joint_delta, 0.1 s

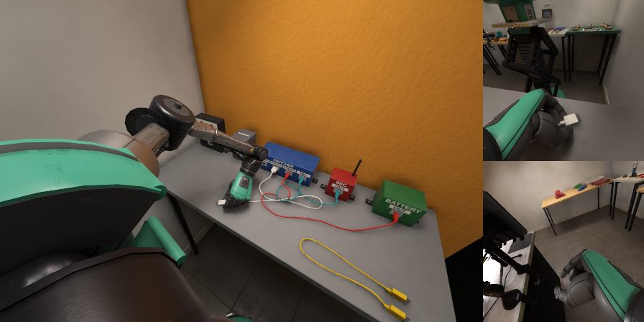R joints 37 22 -10 95 -20 -97 123, 611 -402 240, 77 -13 -63, -28 -95 -15, 10, tips 15 29 124, 15 65 125, 7 44 74, -10 40 66, -21 39 60. L joints 87 50 -126 71 -62 96 64, 329 398 14, -35 40 -85, 76 65 0, 7, tips 17 -30 124, 16 -61 125, 7 -44 69, -10 -40 61, -21 -40 55. Torso joints 325. Base. Head 43 38. Camera 85 59 552, 55 54 -64, 69 -73 -3

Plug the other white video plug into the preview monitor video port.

R499500501501500500500501t500500500i500499500m500500500r500500500l500500500 L522517502526497514513493t500488497i502511497m500500498r500500498l500500498 B500500500
